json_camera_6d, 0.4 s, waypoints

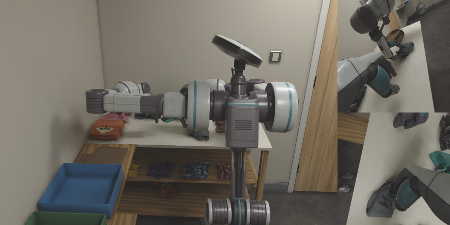R 169 98 2135, 61 79 3, -66 48 58, 35, tips 22 30 153, 30 86 155, 6 86 155. L -55 47 2077, 0 92 39, -88 19 -44, 30, tips 21 -33 153, 30 -83 155, 6 -83 155. Base. Camera 1815, 0 -91 -41
{"right": {"position": [0.169, 0.098, 2.135], "rotation": [-0.445, 0.375, -0.813, -0.660, 0.477, 0.581], "gripper": 0.035, "thumb": [0.022, 0.030, 0.153], "index": [0.030, 0.086, 0.155], "middle": [0.006, 0.086, 0.155]}, "left": {"position": [-0.055, 0.047, 2.077], "rotation": [0.474, 0.342, -0.812, -0.881, 0.186, -0.435], "gripper": 0.030, "thumb": [0.021, -0.033, 0.153], "index": [0.030, -0.083, 0.155], "middle": [0.006, -0.083, 0.155]}, "base": [0.000, 0.000, 0.000]}

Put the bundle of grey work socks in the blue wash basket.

{"right": {"position": [0.167, 0.094, 2.133], "rotation": [-0.445, 0.368, -0.816, -0.675, 0.461, 0.576], "gripper": 0.035, "thumb": [0.021, 0.030, 0.153], "index": [0.030, 0.085, 0.155], "middle": [0.006, 0.085, 0.154]}, "left": {"position": [-0.054, 0.047, 2.077], "rotation": [0.474, 0.342, -0.812, -0.881, 0.186, -0.436], "gripper": 0.030, "thumb": [0.021, -0.032, 0.154], "index": [0.030, -0.083, 0.155], "middle": [0.006, -0.083, 0.155]}, "base": [0.000, 0.000, 0.000]}
